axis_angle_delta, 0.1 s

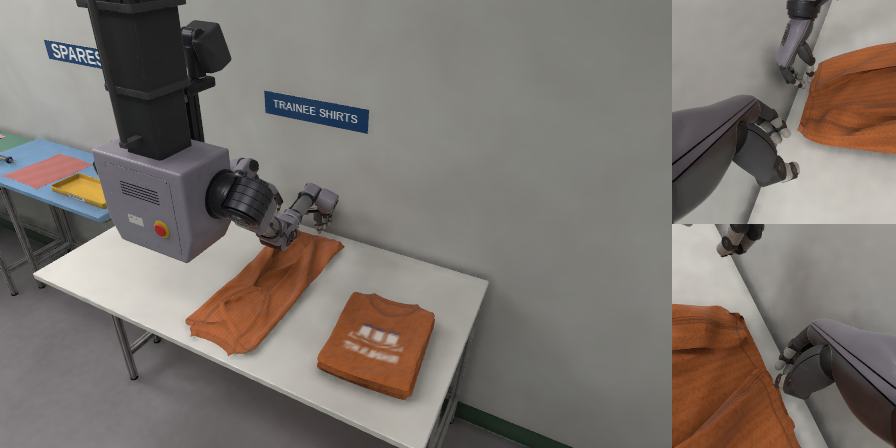R 659 -73 844, 2 2 -100, 79 61 3, 5, tips 16 37 124, 21 58 125, 5 57 125, -12 56 122, -30 57 110. L 603 125 904, 0 0 -100, -70 71 0, 38, tips 15 -20 124, 23 -73 125, 5 -73 125, -13 -73 121, -34 -74 110. Base. Camera -771 -871 1900, 76 38 -53, 46 -89 2

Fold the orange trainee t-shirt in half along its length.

right position: -0.9 -0.9 2.7; rotation: -0.72 0.61 -0.33 0.8; gripper: 1.1; thumb: 0.0 -0.4 0.0; index: 0.0 0.4 0.0; middle: 0.0 0.4 0.0; ring: 0.0 0.5 0.0; little: -0.1 0.5 0.0
left position: 0.7 0.7 -0.3; rotation: 0.00 0.00 -1.00 6.0; thumb: 0.0 0.0 0.0; index: 0.0 0.0 0.0; middle: 0.0 0.0 0.0; ring: 0.0 0.0 0.0; little: 0.0 0.0 0.0
base: 0.0 0.0 0.0
